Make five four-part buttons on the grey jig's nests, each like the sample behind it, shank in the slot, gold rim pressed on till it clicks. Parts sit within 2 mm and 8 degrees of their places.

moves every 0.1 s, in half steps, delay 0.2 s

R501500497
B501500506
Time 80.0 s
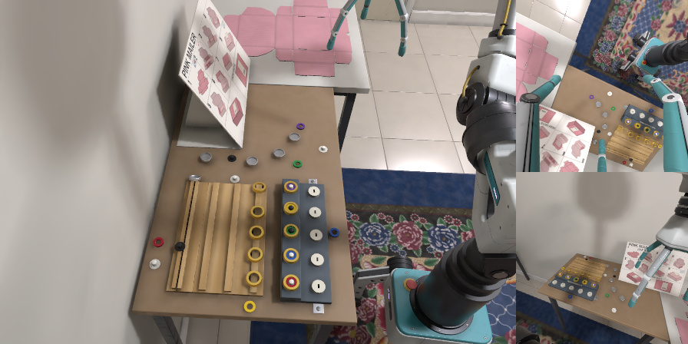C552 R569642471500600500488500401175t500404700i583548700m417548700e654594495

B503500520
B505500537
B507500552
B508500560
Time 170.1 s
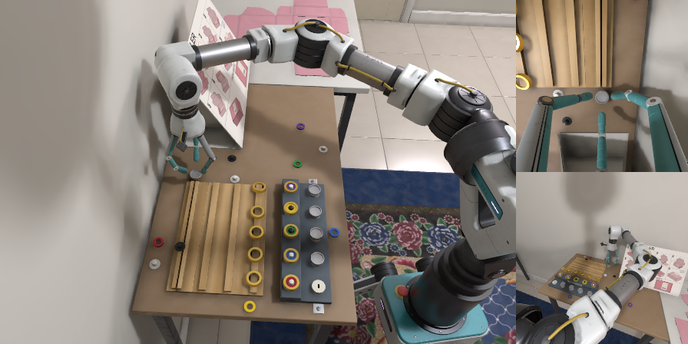C552 R462713424500600500415500553042t500472699i523514699m477514699e538649472

hold
R502510499t500502499i497498499m503498499
R502522499t500506499i491495498m508495498
R502532499t500501500i498499500m502499500
R504534499t500499501i503502501m497501501
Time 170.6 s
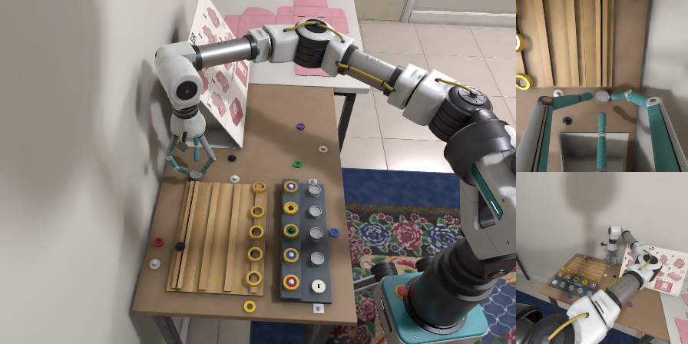C552 R462714425500600500415500553035t500475698i520512699m480512698e538649472

R503530497
R503526497
R501520497
R502514499
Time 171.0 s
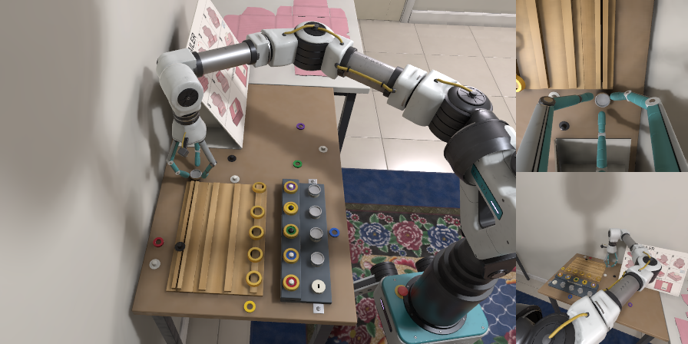C552 R463719424500600500415500553039t500474699i523513699m477513699e538651472

R502508499
hold
hold
Rt500503500i498499500m502499500
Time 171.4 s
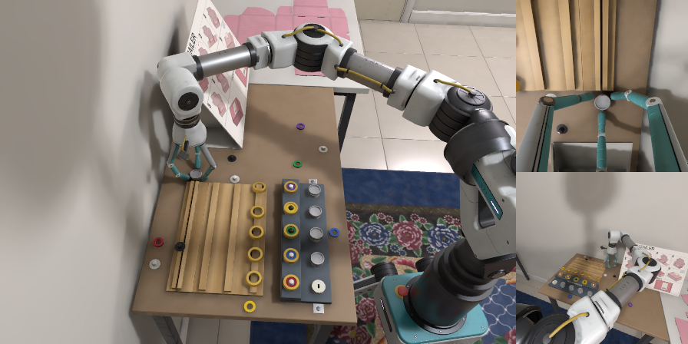C552 R462720425500600500415500553039t500474699i523513699m477513699e538652472

Rt500508500i493496500m507496500
Rt500501500i498499500m502499500
Rt500505498i493496498m507496498
Rt500509497i488493496m512493496
Rt500511497i487493496m513493496
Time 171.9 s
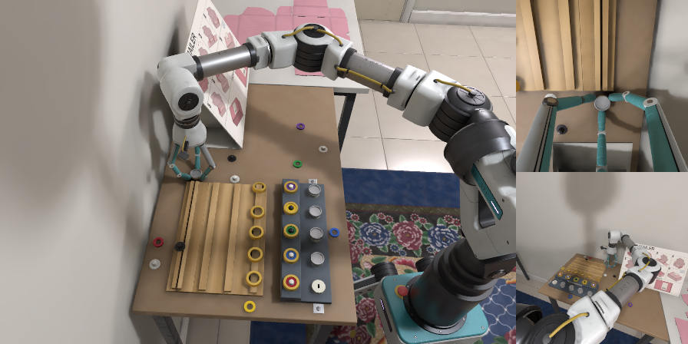C552 R462721425500600500415500553031t500478699i519511700m481511699e538652472

Rt500509498m511494497
Ri489493496
Ri489492496
hold
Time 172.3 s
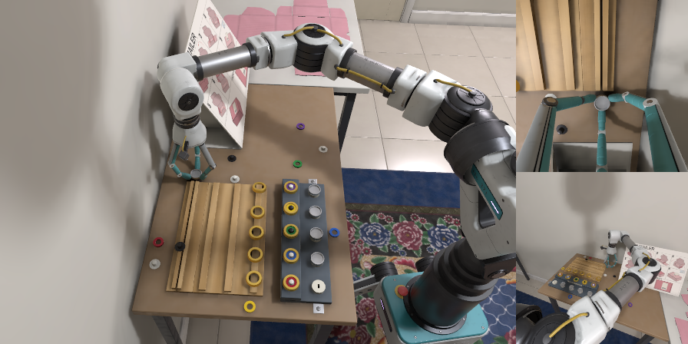C552 R462721425500600500415500553027t500480698i517511699m483510699e538652472

hold
R503496497
R503488497
R503470497
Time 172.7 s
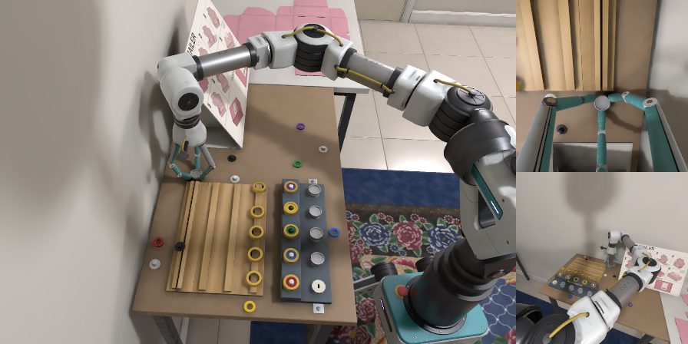C552 R462721425500600500415500553027t500480699i517510699m483510699e538652472

R510454491
R532442469500498500500e502470499
R559440441500496500500
R584452414500494500500
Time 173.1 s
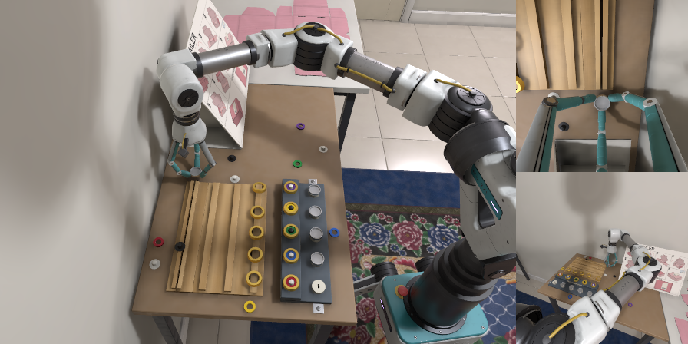C552 R463716424500600500415500553027t500480699i517510699m483510699e539649472

R601472396500494500500
R611488387500492500500
R614496384500492500500
R616498383499492498500
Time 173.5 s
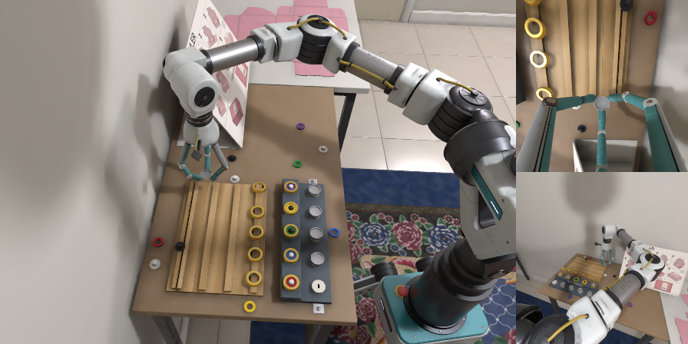C552 R475709411499600500414499551027t500480699i517510699m483510699e539646473

R615500381499492498500
R615502381499490498500e477492459
R615502381499490498500e475486453
R616500383499490498500e469490443
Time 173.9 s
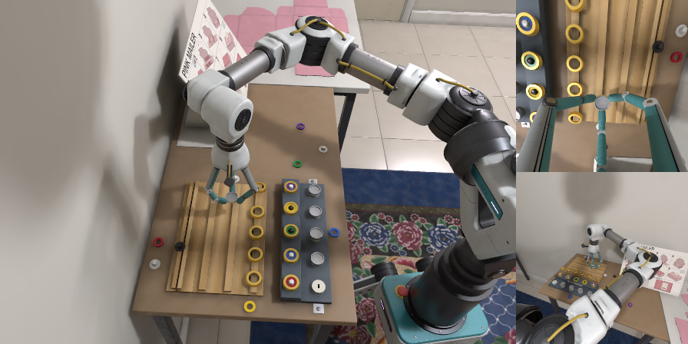C552 R493708392499600500412499547027t500480699i517510699m483510699e536646468

R616502383499490498500e466492433
R614502384499490498500e465492423
R614500384500492500500
R616500383500492500500
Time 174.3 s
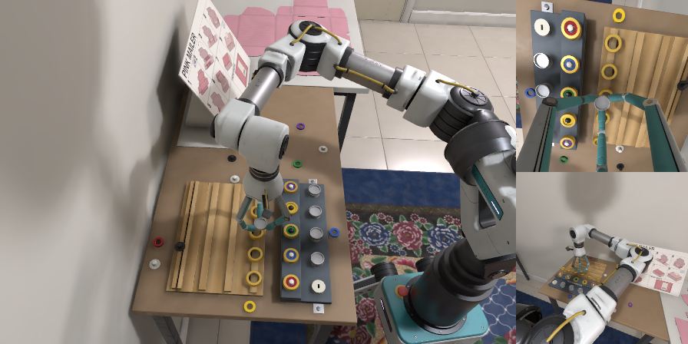C552 R511709374500600500409500542027t500480699i517510699m483510699e531644458

R614502384500492500500
R605504393
R590506408499494498500
R567512434
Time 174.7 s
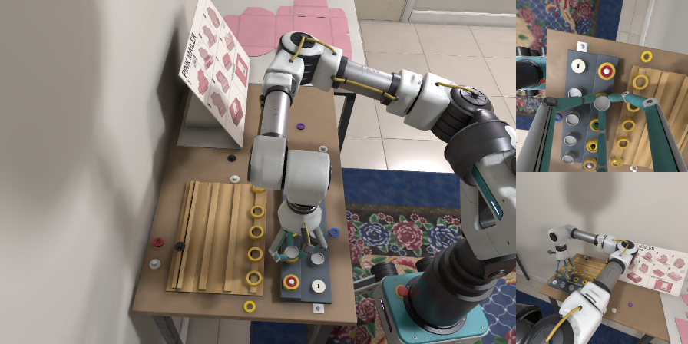C552 R529708355499600501407499538027t500480699i517510699m483510699e526642441

R545518456
R524516478
Re499498498
R505504496498500501500
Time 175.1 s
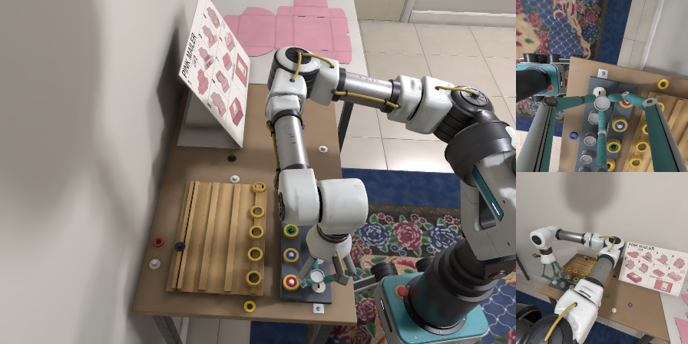C552 R539710345500600501407500536027t500480699i517510699m483510699e524642431

hold
hold
hold
hold
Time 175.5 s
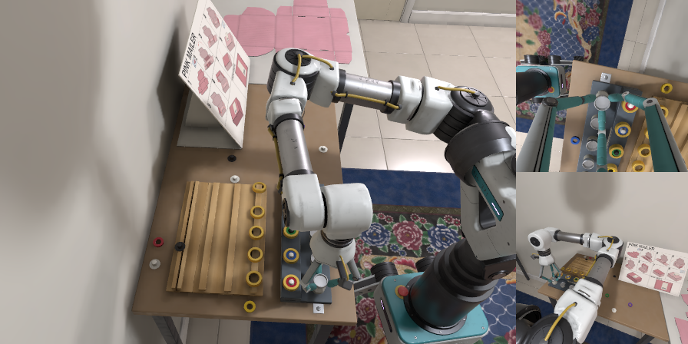C552 R540711344500600500407500536027t500480699i517510699m483510699e524641431

R501508497
R501514497m512494496
R501520497
R504520499
R504520499
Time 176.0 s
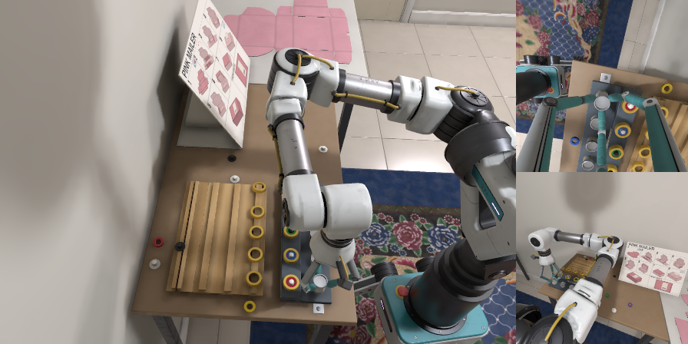C552 R540712344500600500407500536027t500480699i518510699m483510699e524642431

R504516499
R502514499
hold
R502506499
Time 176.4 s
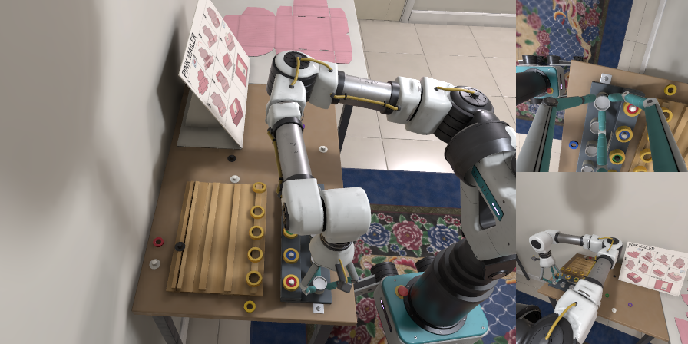C552 R540715344500600500407500536027t500480699i518510699m483510699e523644431

Rt500506498i491495497m508495497
Rt500502499i497498499m503498499
R501502497t500499500i501500500m499500500
Rt500499500i501501500m499501500
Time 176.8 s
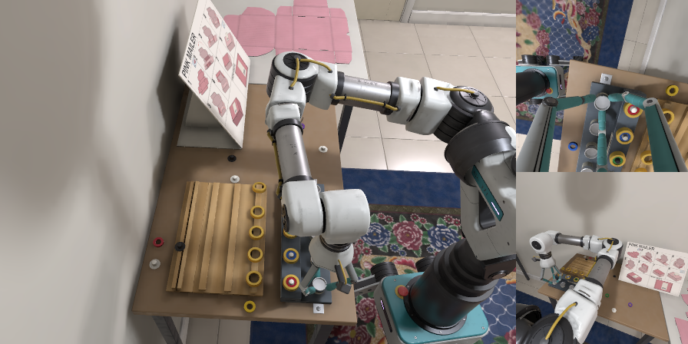C552 R540715344500600500407500536027t500480698i518510699m483510699e523644431

Rt500498500i502501500m499501500
Rt500498500i502501500m498501500
Rt500496500i504502500m496503500
Rt500496500m495503500
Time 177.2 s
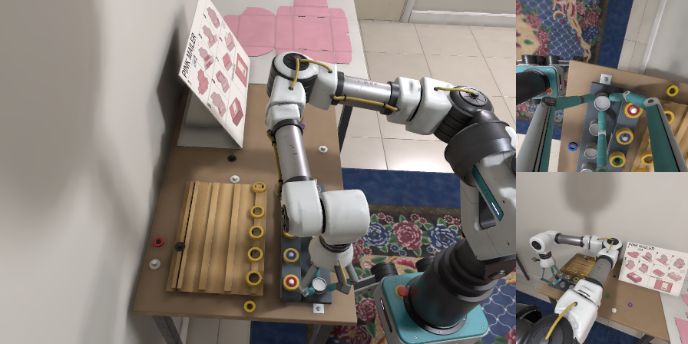C552 R540716344500600500407500536032t500477699i520512699m481511699e523644431

Rt500496500
Rt500498501
hold
hold
Ri501500500
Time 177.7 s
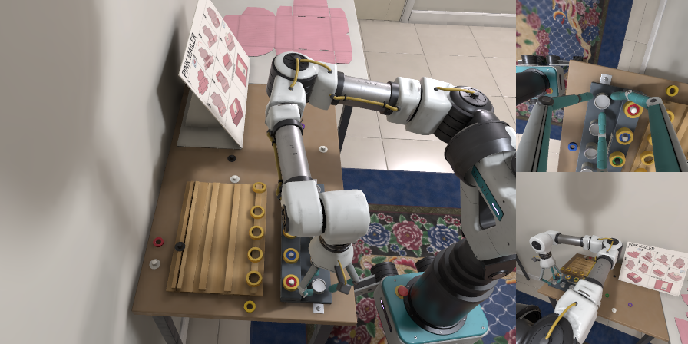C552 R540716344500600500407500536042t500472700i524513699m476514699e523644431

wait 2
R502496499
R502490499t500503500i498499500m501499500
R502486499t500502500m502499500
R502486499t500506498i492496498m507495498
Rt500504500i497499500m503498500
Rt500509501i494497501m506496501
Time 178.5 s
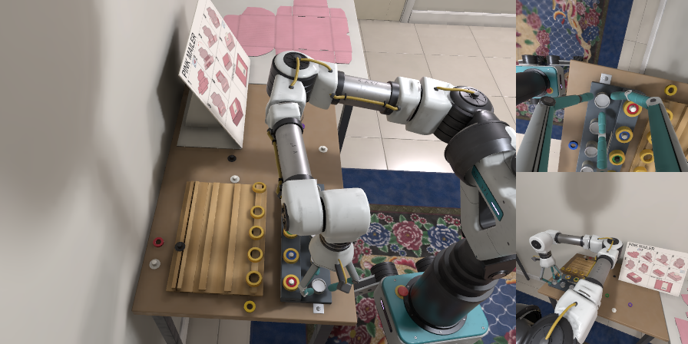C552 R540714344500600500407500536038t500475699i522513699m478513699e524643431

Rt500509501i493496501m507496501
R501504497t500503499i495497499m505497499
R503508497t500502500i499500500m501500500
R503510497i501500500m499500500
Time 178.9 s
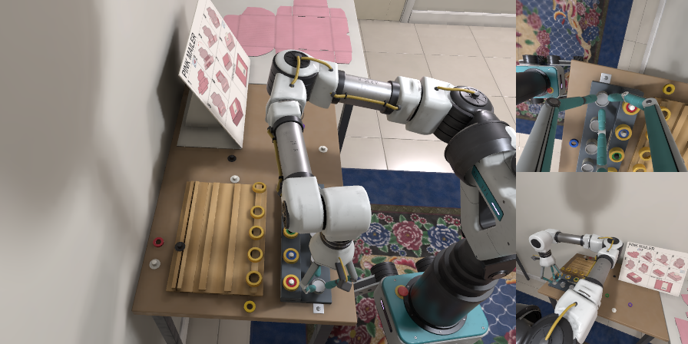C552 R540713344500600500407500536018t500485700i514508699m486508699e524643431

R504510499500494500500t500505499i495497499m505497499
R502508499500482500500t500502500i499499501m501499501
R502506499500448500500i500500501m501500500
R501506497502414499500t500505498i497498498m505497498
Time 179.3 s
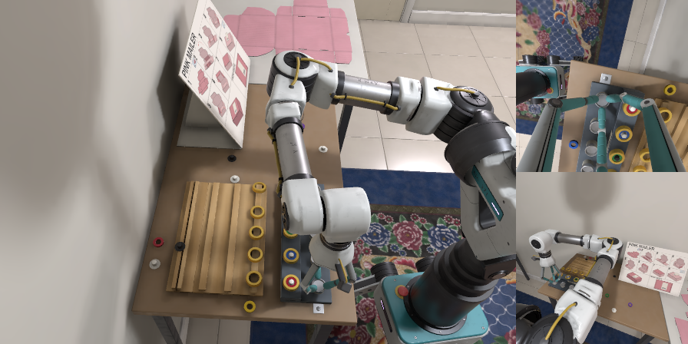C552 R540714344500600500406500534014t500487699i511507698m487508699e523644431

R499506498502386499500t500507498i494496497m508496497
R499504498501380502500t500508498i493496497m510495497e499510503
R499500498501400502500t500508497i494497498m511495496
R499500498501430502500t500506498i499500500m509498497
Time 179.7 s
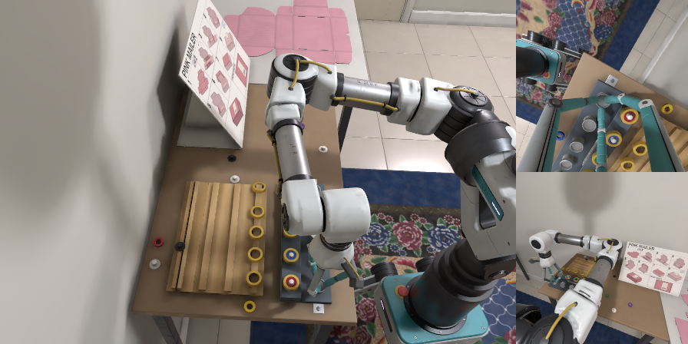C552 R540714344500600500401500490012t500488699i508504697m485506699e523646431

R499502496500462500500t500506498m511499497
R503504497t500494503i507503504m497503503
R504504499500498500500
R502504499500512500500t500495502
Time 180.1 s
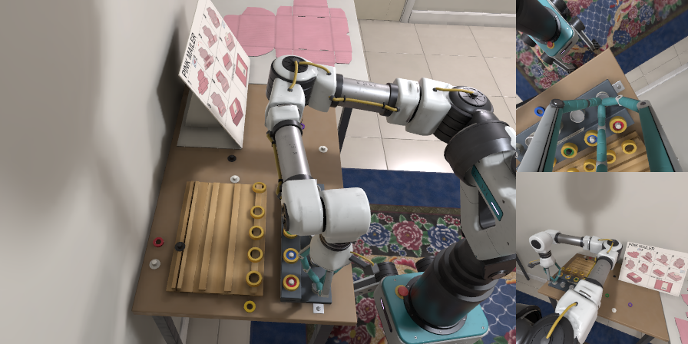C552 R540714344500600500411500454001t500493697i506504697m494504697e523646431

R502504499500542500500
R502504499500566500500t500497500i502501500
R501504497500560500500i502502500m498501500
Rt500497501i502502501
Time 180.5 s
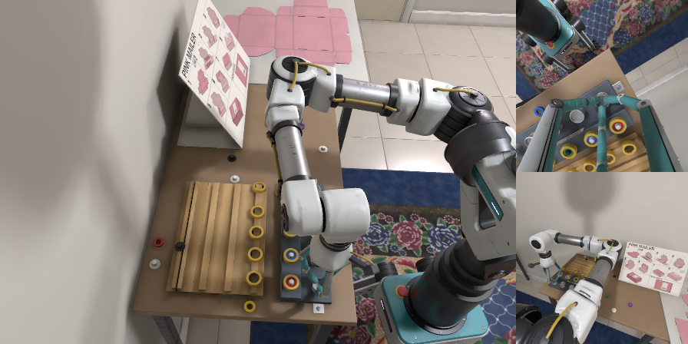C552 R540714344500600500407500464009t500489699i510505699m490506699e523646431

Ri502503501m497501501
Ri503503501m497501501
Rt500497501i503503501
Rm497501501
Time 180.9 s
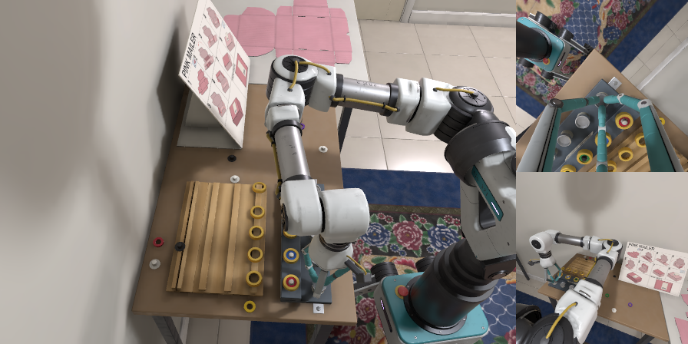C552 R540714344500600500401500484010t500488699i510505699m490506699e523646431

R502502499t500496501i503503502
Ri504503502
Rm496502502
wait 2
R502500499
hold
R502504499500506500500t500496501i504503501
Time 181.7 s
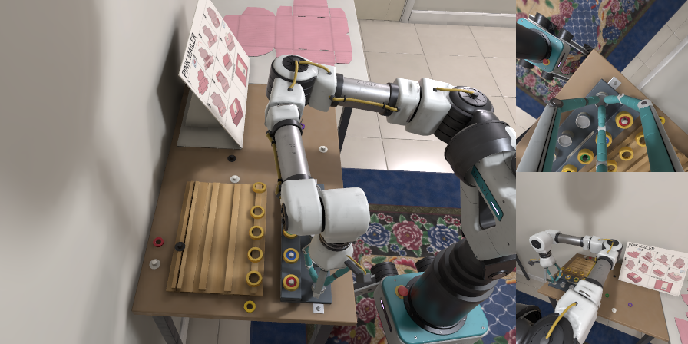C552 R540714344500600500401500484012t500487699i511506699m489506700e523646431

R502508499500518500500m497502501
R504510499500552500500
R504510499500586500500i503503502
R502510499500614500500t500497502
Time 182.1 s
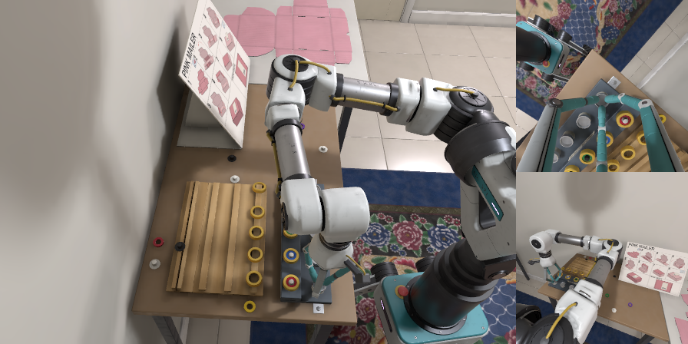C552 R540714344500600500400500494013t500487699i512506699m489507700e523645431

R501508497500620500500t500496502m496502501e503488501
R502504499500600500500
R501502497500570500500
R502504499t500494502m495502502
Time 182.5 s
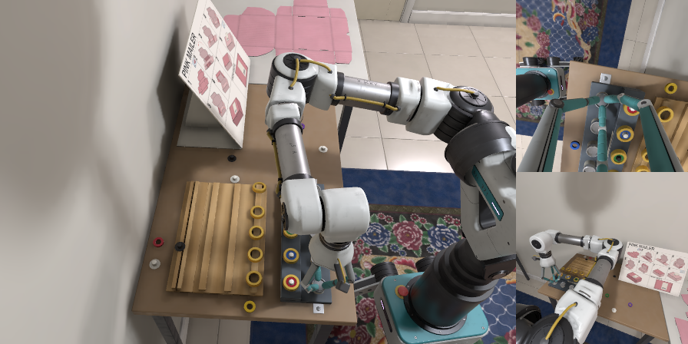C552 R540714344500600500414500551010t500489699i511505700m490506699e523644431

R502508499i504504501
R502510499500504500500m495501501
R504510499502490499500t500494501
R503510497503458501500
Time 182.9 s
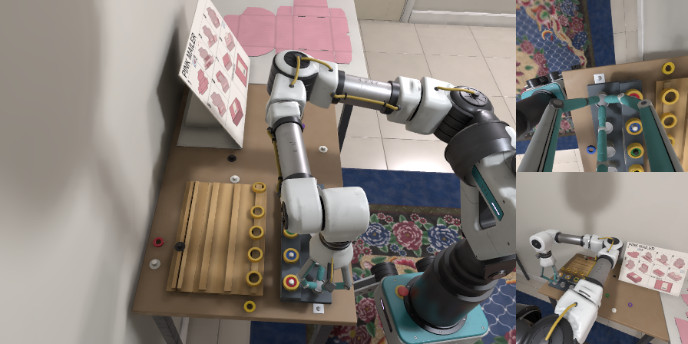C552 R540714344500600499423500564012t500488700i511506700m489507699e524643431

R504508499503430501500
R504508499500436500500m495502502
R502508499500458500500i505503502
R502508499t500493502
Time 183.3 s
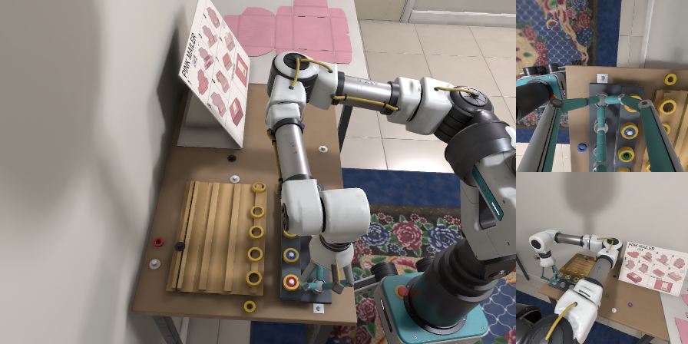C552 R540714344500600500409500541012t500488699i510507699m489505699e523644431

hold
Ri506503502m495504503
hold
Rm495505503
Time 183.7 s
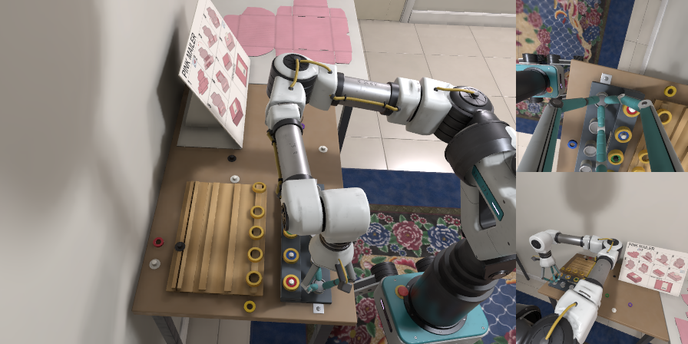C552 R540714344500600500406500534011t500488699i510507699m489505699e523645431

R502504499t500493502
R502498499i506503502
R504478499m495505502
R504458499i506503502m495505502
R504454499t500499500i501500500m498502500
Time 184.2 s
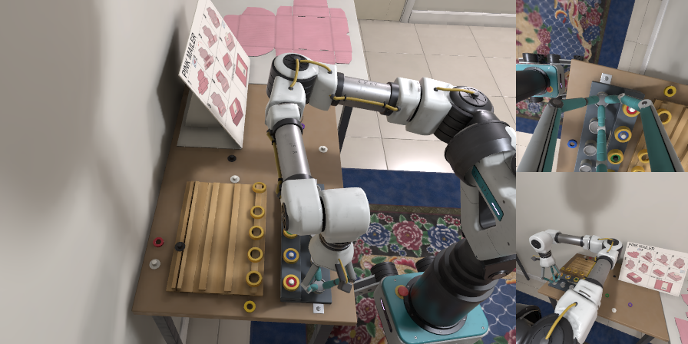C552 R540713344500600500406500534019t500483701i514508700m487508701e523644431

R502460499t500505499i496498499m503498499
R501478497t500506498i495497498m504497498
Rt500504499
hold
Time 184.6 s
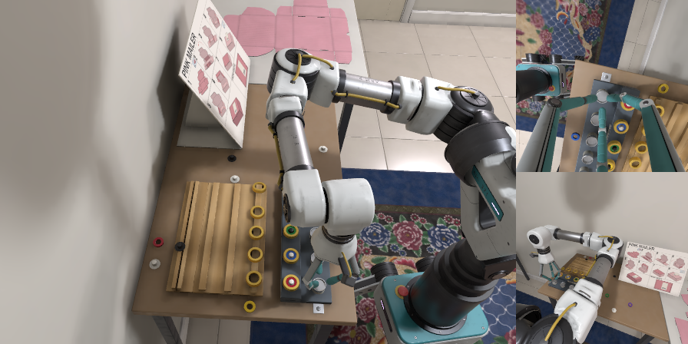C552 R540707344500600500406500533017t500485700i513507700m487508700e524641431

hold
hold
R506496519t500494500i505503500m495502500e505492523
R508494544t500493500i506504500m494503500
R512494584
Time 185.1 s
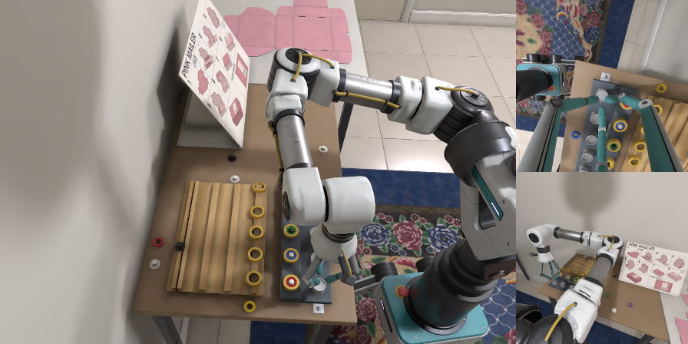C552 R540706344500600500406500533016t500485700i512507699m488507699e524641431

R517498619
R519500645
R522502661e562514667
R524502667502502499500
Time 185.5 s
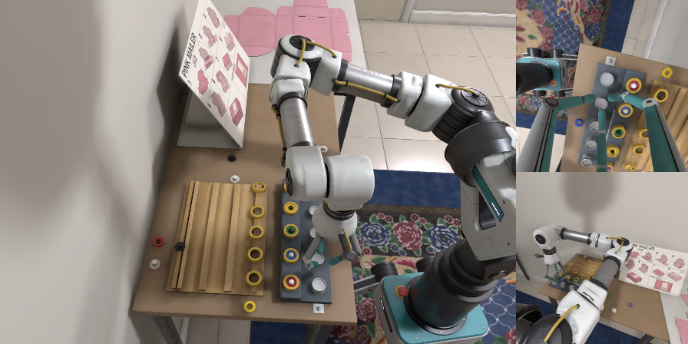C552 R542705361500600500406500533027t500480700i517510699m483510700e528641448

R524500667
R526500666
R526502666e633528667
R524502669e654532661
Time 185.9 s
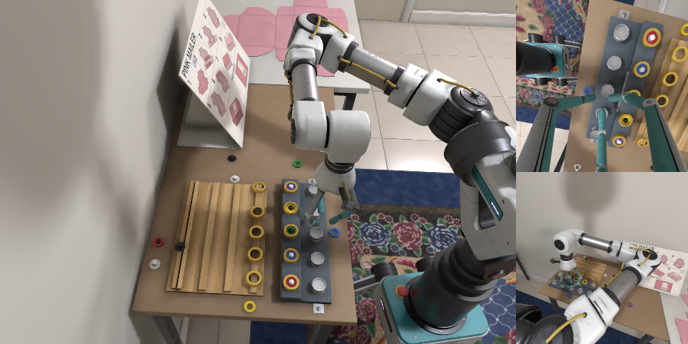C552 R545705387499600499406500534027t500480700i517510699m483510700e541644476

R524502669502502499500e673534648
R524500669e689536633
R524502667e700536613
R524504667
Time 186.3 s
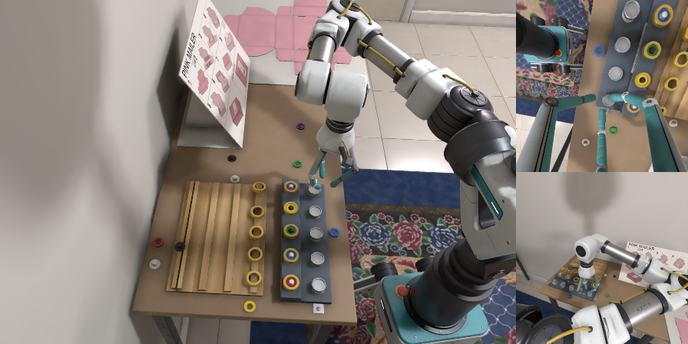C552 R548705415500600499406500535027t500480700i517510699m483510700e567650500

R524508662
R521524646
R520540622
R513552582
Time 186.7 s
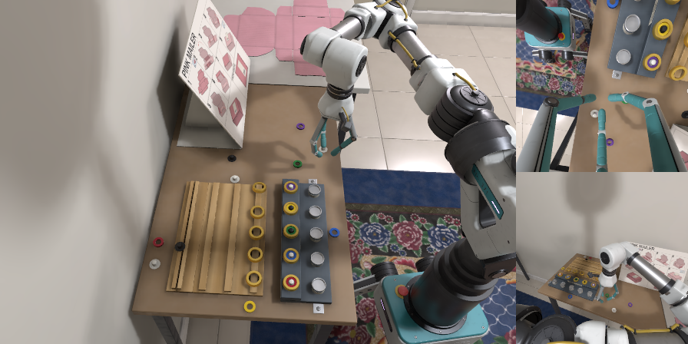C552 R552707443500600499406500535027t500480700i517510699m483510700e600655513

R508550546e565518507
R504536520e532510500
R502520506
hold
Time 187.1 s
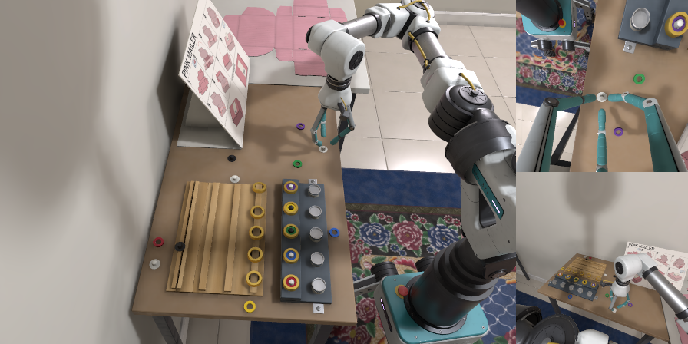C552 R553714451500600500406500535027t500480700i517510699m483510700e613658515

hold
hold
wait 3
R501512497t500503500i498499500m503499500
R501522497t500503499i498498499m503498499
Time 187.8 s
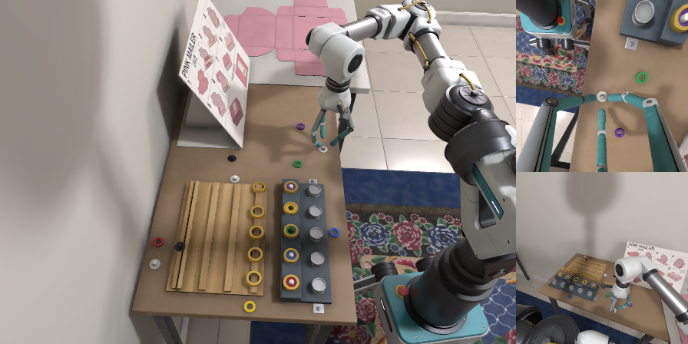C552 R553715452500600500406500535027t500480700i517510699m483510700e614658515

R501532497t500507498i492495498m509495498
R502532499t500501500i501500500m500499500
R503528497t500503499i497498499m503498499
R503520497t500498501i502501501m497502501
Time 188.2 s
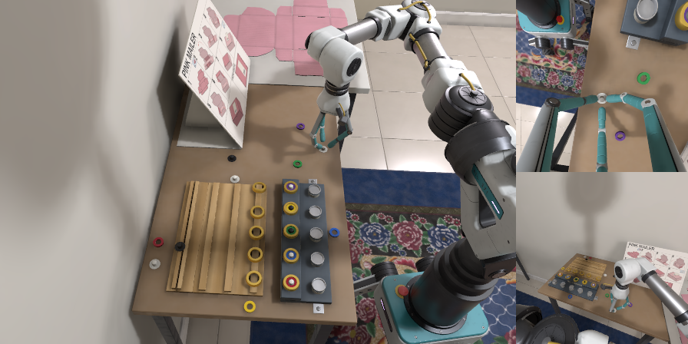C552 R553719452500600500406500535015t500485698i512507698m489507698e615658515

R501512497i500500501
hold
R502504499
Rt500502500i498499500m502499500
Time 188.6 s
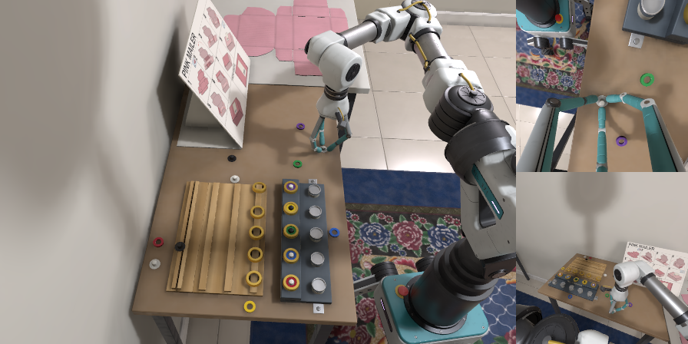C552 R553721452500600500406500535019t500484699i514508699m486508699e615658515

Rt500504500i496498500m504498500
Rt500504500
Rt500504500i496498500m504498500
Rt500504500i496498500m504498500
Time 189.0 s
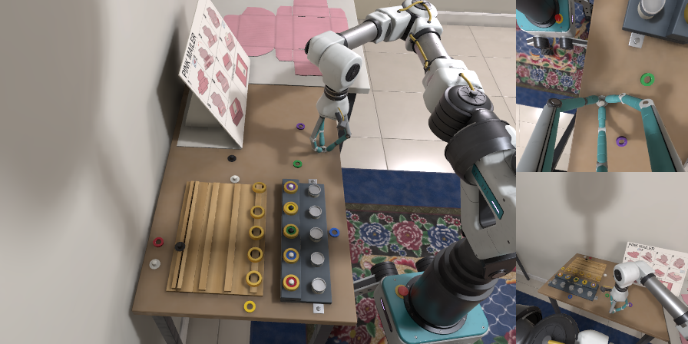C552 R553721452500600500406500535013t500487699i512507699m489507699e615658515

R501502497t500502499i497498499m503498499
Rt500506498i492495497m508495497
Rt500508497i489494496m510494496
Rt500508497
Ri490494496
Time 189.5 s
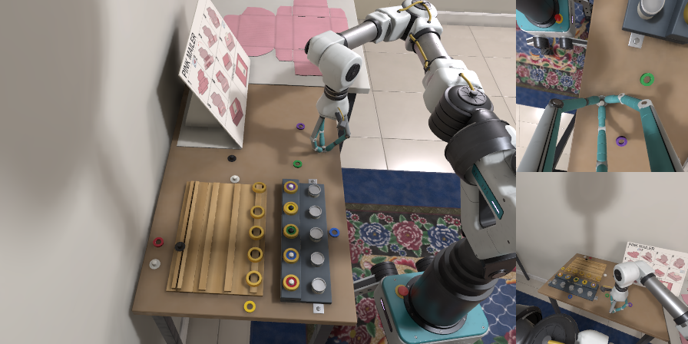C552 R553721452500600500406500535012t500488699i511506700m489506700e615658515

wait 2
R502498499
R501492497
R501476497
R501458489
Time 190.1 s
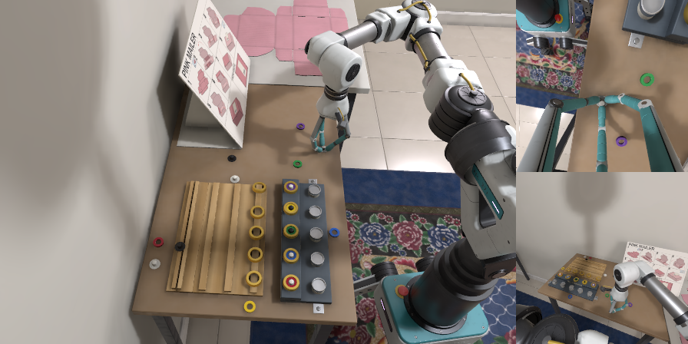C552 R553721452500600500406500535012t500488699i511507700m489506700e615658515

R492444463
R484440431
R475452397
R470468373
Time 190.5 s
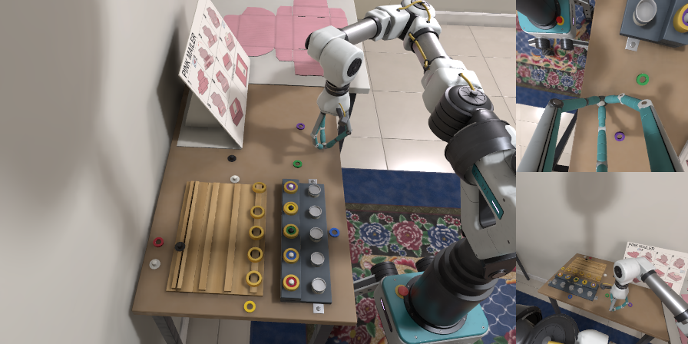C552 R552714449500600500406500535012t500488699i511507700m489506700e608657514

R468484359e324474447
R467494357e330470435
R471498369e352474432
R476500386
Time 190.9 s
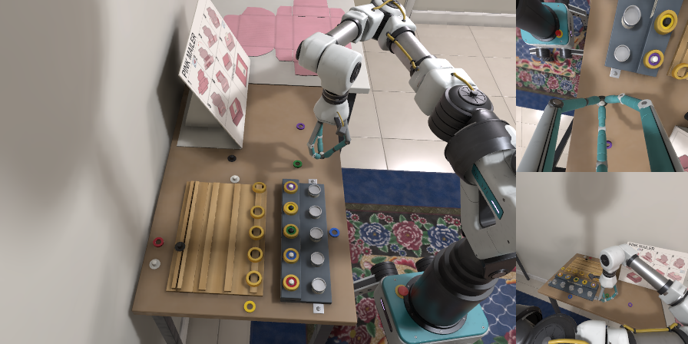C552 R547709430500600500406500535012t500488699i511507700m489506700e580653507

R483506415
R490510442
R496508468
hold
